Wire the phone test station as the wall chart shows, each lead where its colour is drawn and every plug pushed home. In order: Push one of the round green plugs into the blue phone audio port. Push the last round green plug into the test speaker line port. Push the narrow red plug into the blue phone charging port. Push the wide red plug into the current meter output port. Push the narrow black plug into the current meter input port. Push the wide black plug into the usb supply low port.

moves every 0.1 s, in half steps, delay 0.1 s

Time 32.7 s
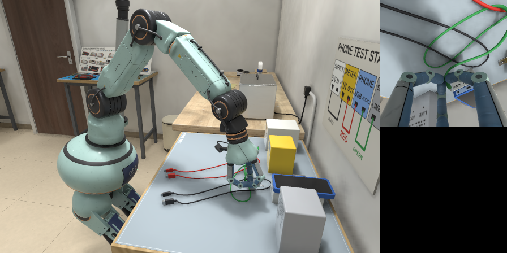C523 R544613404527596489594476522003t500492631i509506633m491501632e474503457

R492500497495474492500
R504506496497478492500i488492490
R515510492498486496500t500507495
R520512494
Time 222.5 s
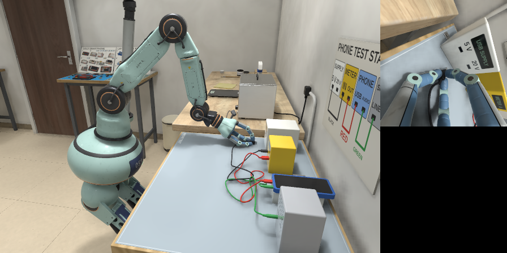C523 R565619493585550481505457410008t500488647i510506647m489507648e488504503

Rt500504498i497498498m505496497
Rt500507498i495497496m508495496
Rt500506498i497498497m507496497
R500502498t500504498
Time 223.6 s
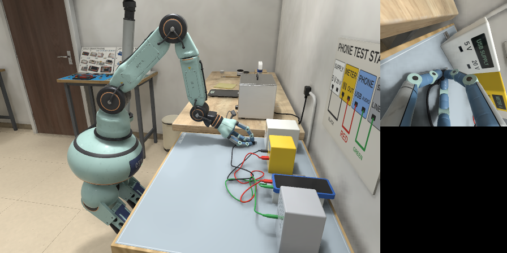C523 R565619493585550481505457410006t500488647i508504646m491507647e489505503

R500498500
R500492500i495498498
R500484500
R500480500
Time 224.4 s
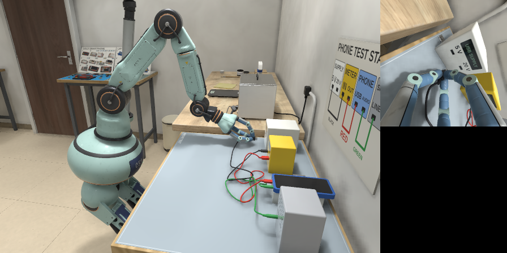C523 R565613493585550481505457410005t500488647i507504646m491506647e484500503

R502492500
Ri497498498m507494496
R500500500
hold
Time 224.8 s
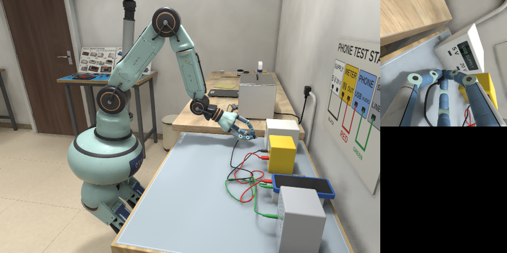C523 R565612493585550481505457410005t500488647i507504646m491506647e482499503

R500500500502500500500t500507497i496498498m508494495
R500498500512502497500t500508496i494498497m509493494
R500496500523504494500m510493494
R500496502533504491500i494497497
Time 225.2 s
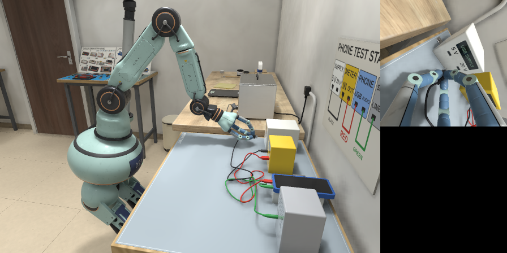C523 R565611493585549483504462408005t500489646i507505646m491506647e482499503

R502498502539504488500
R502498502545506488500
R502498502549508485500
R504498502553508483500
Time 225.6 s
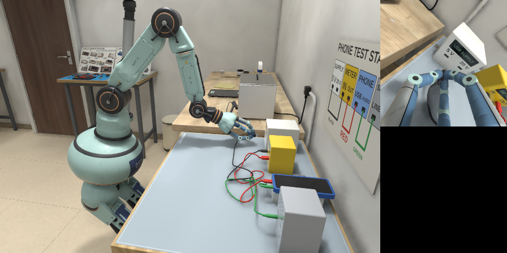C523 R566611494589545494497492400004t500489646i507504646m491507647e483500500

R506500503557508482500
R506500503559508482500
R506500503559508482500
R506502503561508482500
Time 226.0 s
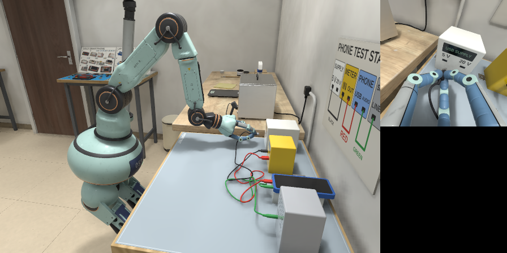C523 R567610495594533505492535407004t500489646i507504646m491507647e487504496

R508504503557508482500t500507497i493496496m509493495
R508504503555508483500
R508504503553508485500
R508504501547506485500
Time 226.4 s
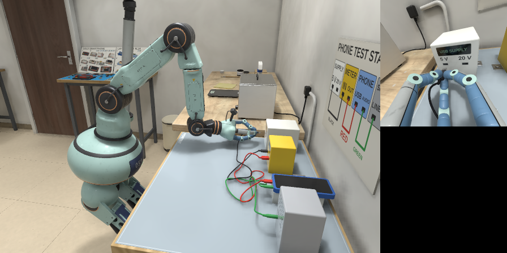C523 R569610496598518510494572431004t500489647i507504646m491507647e494512492

R508504501543506486500
R506504501531506489500
R506502501520504494500
R504502500512502497500
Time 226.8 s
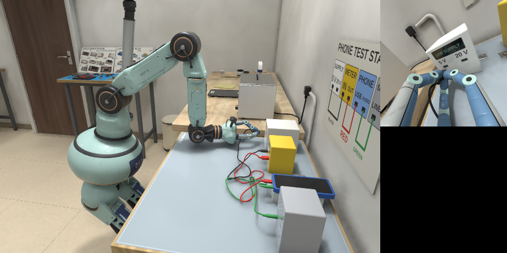C523 R570611496599506509498589453004t500489647i507504646m491507647e500520492

hold
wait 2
R502500500t500510495i490494494m512491492
R506500499500498500500t500511494i488493492m514490491
R508500497
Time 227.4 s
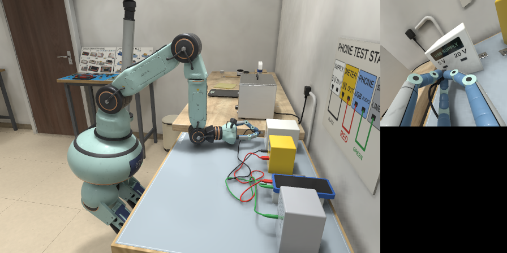C523 R571611496600505508499590457004t500489647i507504646m491507647e500521492

R510502497
R508502499
R506500499
R504500500
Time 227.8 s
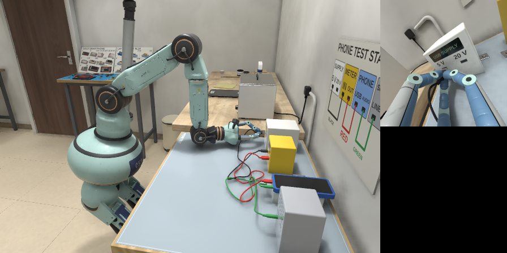C523 R573611496599505509499590457003t500489646i506504645m491506647e501522491

R502502502
hold
R502502502
hold
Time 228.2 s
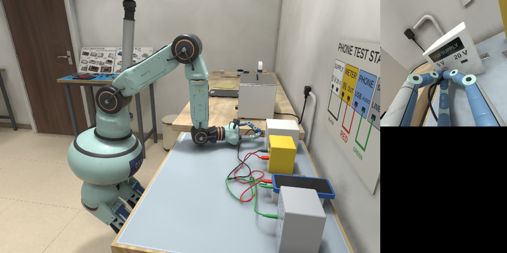C523 R573611496599505509499590457003t500489646i506504645m491506647e501522492

R504502502
hold
R500500500
hold
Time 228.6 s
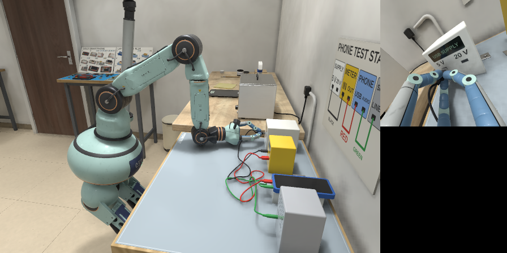C523 R574612496599505509499590457003t500489646i506504645m491506647e501522492

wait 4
R502500500
R504500500t500513493i487492491m516489489
Rm517489489
R506500499
R508500499
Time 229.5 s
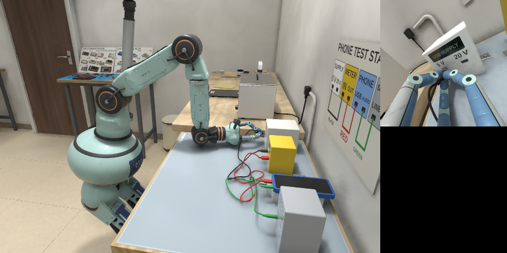C523 R574611496599505509499590457003t500489646i506504645m492506647e501522492

R510500499
R510500499
hold
hold
R510500499t500517491i482489487m521486485
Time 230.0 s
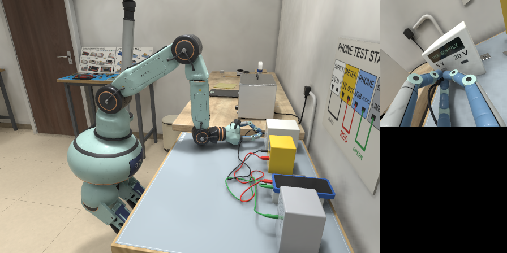C523 R574611496599505509499590457003t500490646i506504645m492507646e501522492

R512500499t500518489i481489485m522485483
R514500499m523485483
R514498499i481488485
R516498500
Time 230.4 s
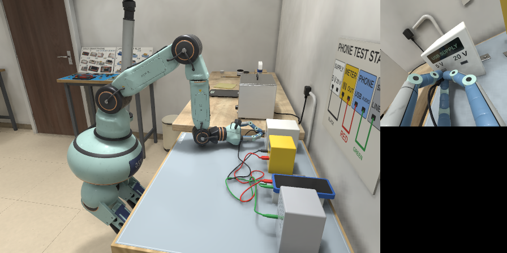C523 R575611495599505509499590457002t500490646i505504644m492507646e501522492

R516500500
R518500500
R520500500
R520500500
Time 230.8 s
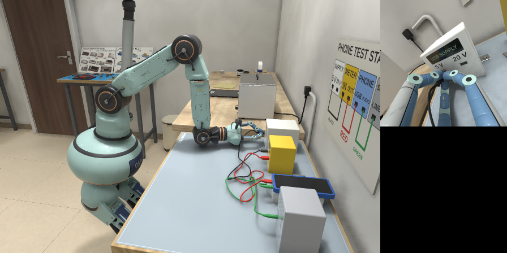C523 R576611495599505509499590457001t500491645i505504644m493508646e501522491

R520500502
hold
hold
hold
R506500503t500521487i477485481m526481477
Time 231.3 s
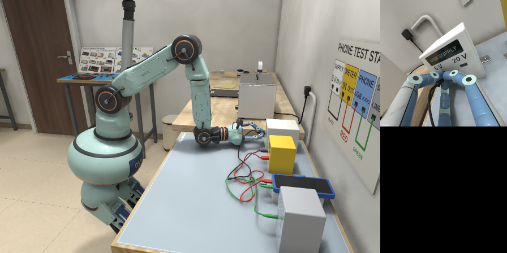C523 R577611495599505509499590457001t500491645i505504644m493508646e501522491

R498500502t500522486i476485480m527481476
R496502502t500516491i483489487m520485484
R498502502t500503498i497497497m505493495
Rt500495501i508504502m494500500
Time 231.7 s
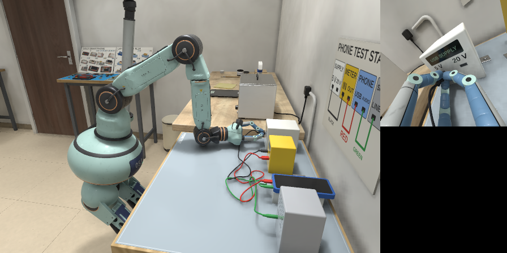C523 R576611495599505509499590457001t500491645i505503644m494508646e501522491

Rt500494501i509505502m492500500
Rt500494501i510505503m492500501
Ri505503502m494500501
Rt500499500i501501501
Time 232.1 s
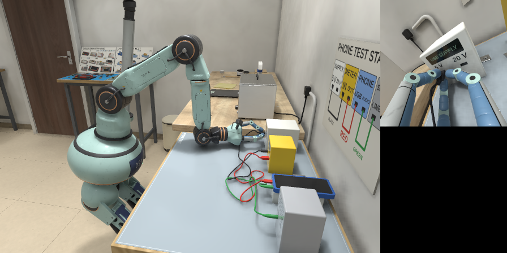C523 R576611495599505509499590457014t500484647i513507646m487507646e501522491

Rt500501500
hold
Rm500501500
R498498500
R486498497
R472496497498498500500m501500500
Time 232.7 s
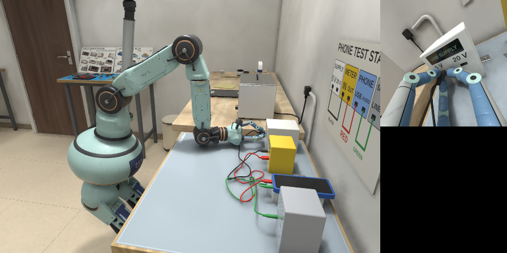C523 R576611495599505509499590457017t500484647i514508647m484508647e501522491

R461492496496498502500
R457486496497498506500m501500500
R457478496493498511500
R459472496489498515500t500497500i502501500m498501500
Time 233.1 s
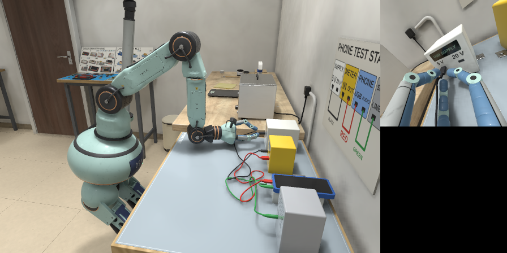C523 R568609494599508510498589455017t500484647i514508647m486508647e498518490

R468466497484496520500
R476460498480494524500t500495500i504502500m495503500
R482452500479494528500
R486446501475492533500t500496500i504502500m496502500
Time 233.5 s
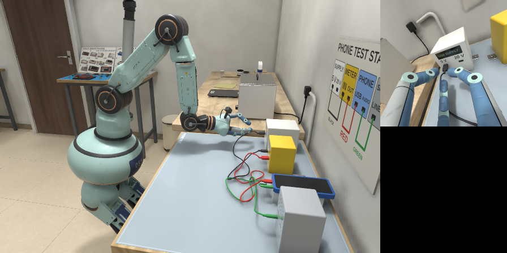C523 R561603494597523511487582445022t500481647i516509647m484509647e485503491

R492448503475492535500
R498450504475494535500t500497500i503502500m498501500
R502456504477494532500
R504464502482496526500
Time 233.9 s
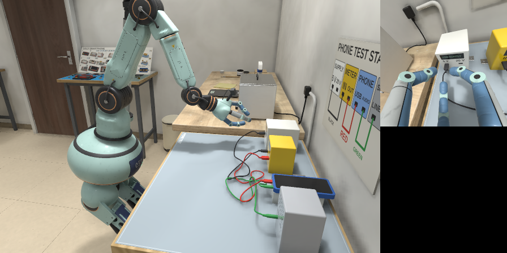C523 R559593494588547510472566430030t500477647i520511647m480512647e463487498

R502478500489498515500
hold
hold
hold
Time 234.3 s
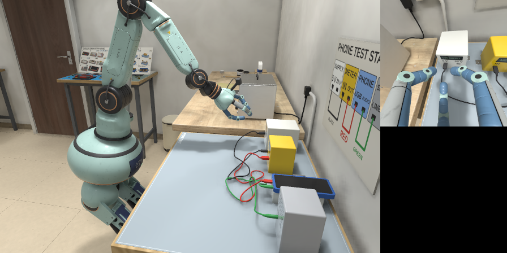C523 R559588494581559507467555424033t500475647i521512647m479512647e455483501

hold
hold
hold
hold
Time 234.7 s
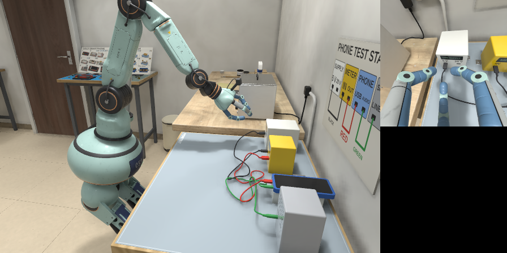C523 R559588494581559507466555424033t500475647i521512647m479512647e455483501

hold
hold
hold
hold
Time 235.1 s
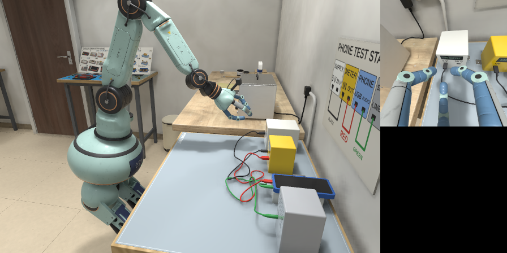C523 R559588494581559507466555424033t500475647i521512647m479512647e455483501

done
